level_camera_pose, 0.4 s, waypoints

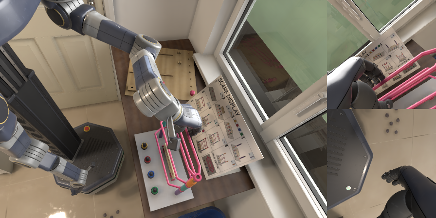R -397 1192 196, -76 58 29, 41 78 -48, 96, tips 15 -12 123, 21 106 124, 4 106 125, -13 107 122, -28 104 102. L 130 546 242, -1 100 -2, -97 -1 -24, 39, tips 15 -19 124, 21 -73 126, 4 -74 125, -12 -73 122, -28 -70 110. Base. Camera 1656, 10 85 52, 99 -12 0
R401798299424558529541578452096t500500500i500500500m500500500r500500500l500500500 L532636310499600498403499476039t500500500i500500500m500500500r500500500l500500500 B500500500

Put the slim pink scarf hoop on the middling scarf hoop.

L533639311499600499403499477025t501488498i500508499m500502500r501503499 B501500500
